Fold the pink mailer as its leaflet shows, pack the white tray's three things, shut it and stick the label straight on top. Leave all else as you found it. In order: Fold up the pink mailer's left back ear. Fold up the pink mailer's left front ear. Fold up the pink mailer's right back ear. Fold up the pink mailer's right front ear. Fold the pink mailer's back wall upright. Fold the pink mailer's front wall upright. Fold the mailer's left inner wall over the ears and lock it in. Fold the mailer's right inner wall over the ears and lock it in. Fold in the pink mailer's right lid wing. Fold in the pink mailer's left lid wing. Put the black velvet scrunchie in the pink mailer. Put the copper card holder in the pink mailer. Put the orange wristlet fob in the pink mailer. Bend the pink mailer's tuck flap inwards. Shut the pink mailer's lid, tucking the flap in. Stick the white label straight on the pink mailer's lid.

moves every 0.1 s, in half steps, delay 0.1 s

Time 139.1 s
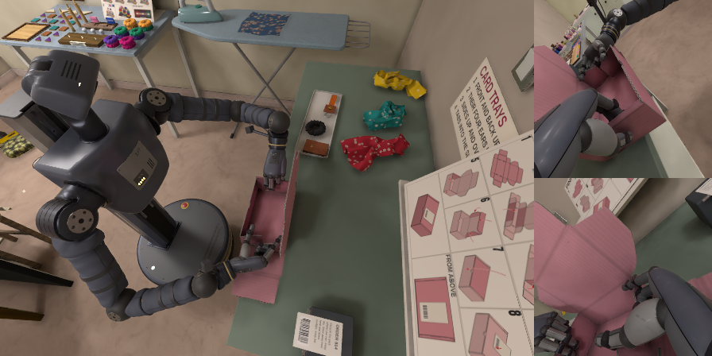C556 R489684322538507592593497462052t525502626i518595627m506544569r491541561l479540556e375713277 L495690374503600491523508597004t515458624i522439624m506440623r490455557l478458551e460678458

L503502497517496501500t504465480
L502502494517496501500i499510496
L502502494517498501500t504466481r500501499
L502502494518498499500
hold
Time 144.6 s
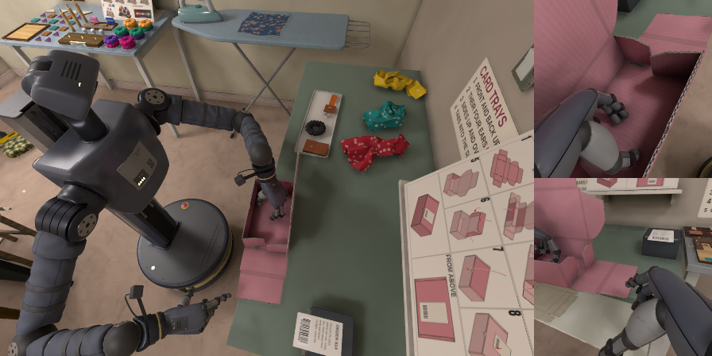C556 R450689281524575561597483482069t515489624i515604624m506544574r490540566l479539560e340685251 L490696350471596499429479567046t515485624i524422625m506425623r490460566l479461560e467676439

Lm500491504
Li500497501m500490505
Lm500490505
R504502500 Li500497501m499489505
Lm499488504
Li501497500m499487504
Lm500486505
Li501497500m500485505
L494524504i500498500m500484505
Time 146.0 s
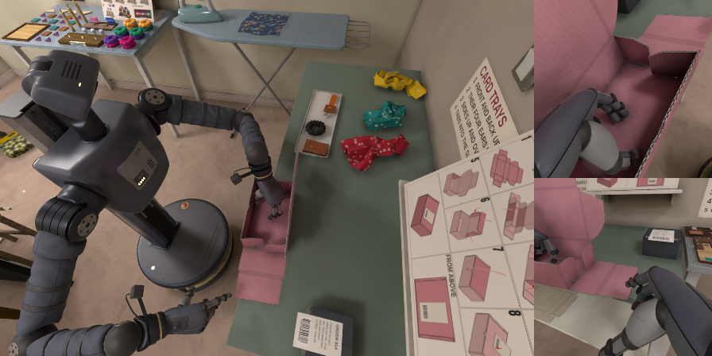C556 R450689281524575561597483482069t515489624i515604624m506544574r490540566l479539560e340685251 L487696351472596499428480567050t515485624i524420625m506419625r490460566l479461560e466676440

Lm500489504
Lm501490504
hold
Rm500500501 Lm501491504
Ri503501500m499501512
Rt500499500i506502500m498509532 Lm500492504
Ri507502500m499538547 Lm500492504
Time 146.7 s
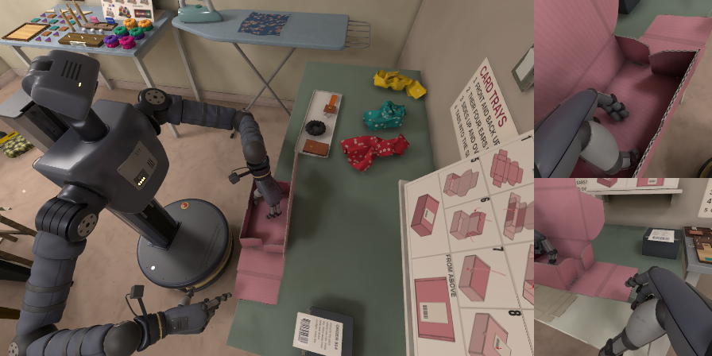C556 R450689281524575561597483482070t515489624i517604624m506543582r490540566l479539560e340685251 L486695351473596498428481567050t515485624i524421626m506418625r490460566l479461560e466676440

Rt500499500i506501500m501559537 Lm500493504
Rt500499500i503501500m502545517
Rm502528502
Rm500511499 Lm500493504
Rm500506499
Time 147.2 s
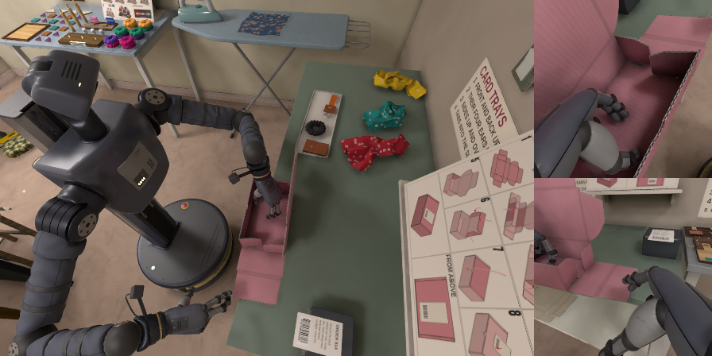C556 R450689281524575561597483482096t515488623i523606624m506603626r490540566l479539560e340685251 L486695351473596498428481567050t515485624i524421626m506419626r490460566l479461560e466676440

R502506496t500502501i500498501m500499500 Lm500493503
R495520487503500499500m500498500 Lm500493503
R489536480503502499500t500505501i500496501m500496500
R492548484503502497500t500505501i500496501
R500554489t500517503i500491502m500491500r500500498l500500498
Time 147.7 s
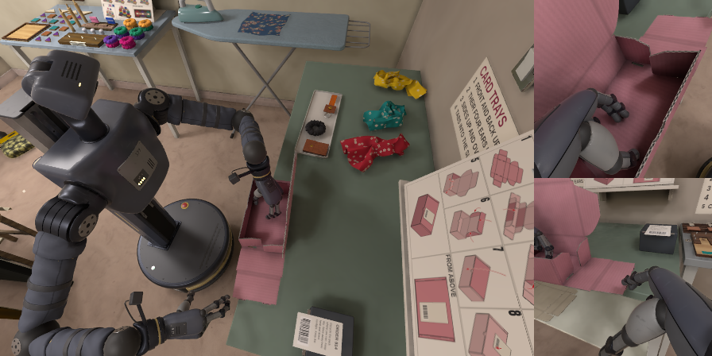C556 R448694278525574562597482481096t515491624i523602625m506603625r490540566l479539560e337688254 L486695351473596498428481567050t515485624i524421626m507420626r490460566l479461560e466676440

R509558499502500496500t500504501i500498500m500499500r499500500l501500500 Lm499494503
R516556504500500496500t501513502i500494501m500493500r500500498l501500498
R518538514t500495499i500501499m500498500r500500501l500500501
R520518521t500495498i500499499m500495500
R522502526498500499500t500493498i500500499l500500501 Lm500494503
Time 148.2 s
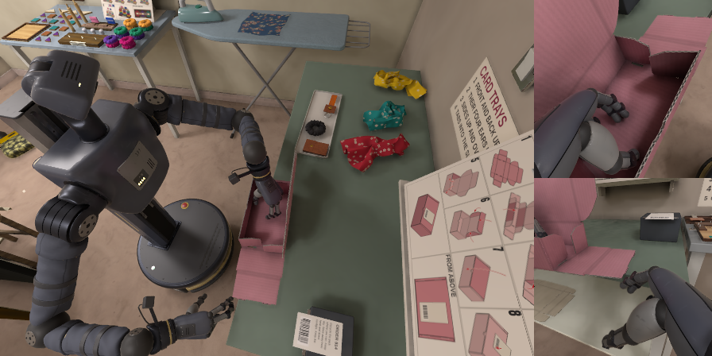C556 R451707280528573563596480481079t515502626i523596626m506595625r490540565l479539559e337695260 L486695351472596498428481567049t515485624i524421626m506420626r490460566l479461560e466676440

R522490526497500497500t500500499i500497500m500495500
R522480520497494490500t500503500i501496500 Lm500492503
R524470514493488484500t500508500m500496500
R527464507489482480500t500503500i502497500m500499500 Lm501484504
R528460501489476480500t500503500i501497500m500497500 Lm501483504
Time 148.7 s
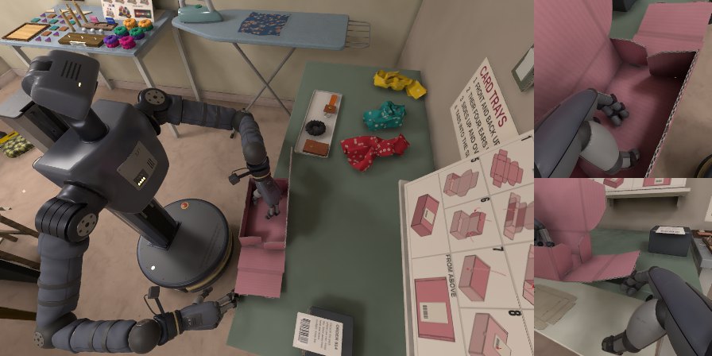C556 R456701284531573561595470487072t515503625i523590626m506588626r490540566l479539560e341697259 L486696351472596499428479567046t515485624i524421626m506427624r490460566l479461560e466677440

R526458500488472482500t500502500i501497500m500497500 Lm501482504
R524458504486470486500i501497500m500496500 Lm501481504
R526456506486470486500t500503500i501497500 Lm501480504
R528458511486470486500i500497500m500497500 Lm500479504
R527458518486470486500t500503500i500497500
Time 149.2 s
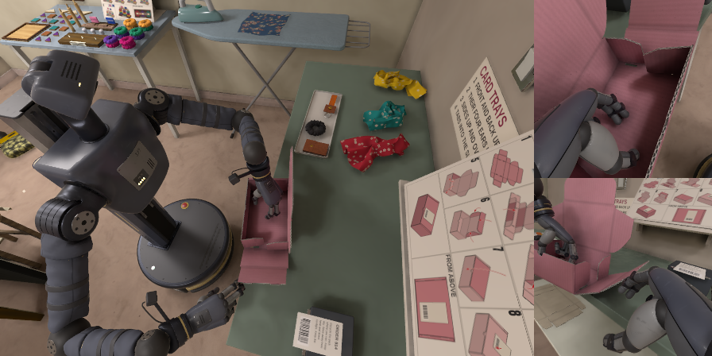C556 R463689285527575560588455517063t515506625i524584626m506584626r490540566l479539560e355695255 L486696351471596499428479567047t515485624i524421626m507424624r490460566l479461560e466677440

R530460523485470485500t500503500i500497500m500497500 Lm500480504
R531462526485470485500 Lm500480504
R529464529485472485500t500503500
R528468537482474486500t500503500 Lm500480504
R526474543482474486500t500503500
